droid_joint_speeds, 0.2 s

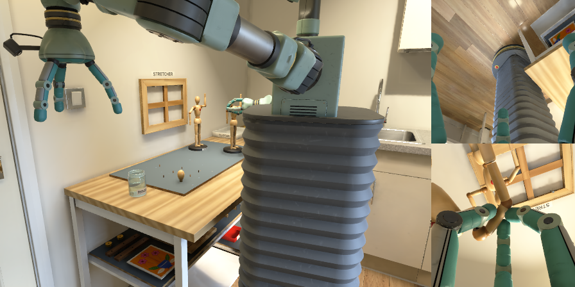R joints 151 134 -134 103 -100 30 98, 428 -632 286, 99 -9 -14, 17 65 74, 10, tips 0 -18 147, 9 6 145, -9 6 145. L joints 121 67 -104 88 -127 132 -52, 455 473 406, 0 1 -100, 91 -42 -1, 142, tips 0 82 147, 71 -41 147, -71 -41 147. Torso joints 484. Base. Camera 15 916 475, 30 -92 -24, -95 -31 0

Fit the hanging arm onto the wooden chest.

[0.01, 0.00, -0.01, -0.03, 0.03, 0.00, -0.04, 1.00, 0.000, 0.000, 0.000, 0.000, 0.000, 0.000, 0.000, 0.000, 0.000, 0.00, 0.00, 0.00, 0.00, 0.00, 0.00, 0.00, 0.00, 0.000, 0.000, 0.000, 0.000, 0.000, 0.000, 0.000, 0.000, 0.000, 0.000, 0.000, 0.000, 0.00]
